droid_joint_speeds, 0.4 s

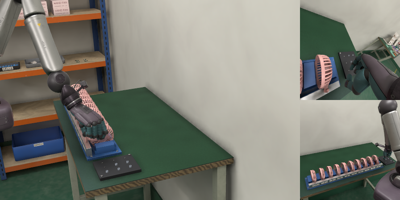R joints 10 37 -40 129 -28 -14 57, 333 -310 861, -1 2 -100, 42 -91 -2, 5, tips 17 32 106, 18 62 108, 7 44 74, -10 40 66, -21 39 60. Torso joints 676. Base. Camera -249 -1376 1408, 58 74 -32, 77 -63 -5

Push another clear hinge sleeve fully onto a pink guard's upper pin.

[0.53, 0.47, 0.30, -0.57, -0.15, -0.04, 0.07, 0.94, 0.000, 0.000, 0.000, 0.000, 0.000, 0.000, 0.000, 0.000, 0.000, 0.000, 0.000, 0.000, 0.000, 0.000, 0.000, 0.000, 0.000, 0.000, 0.000]
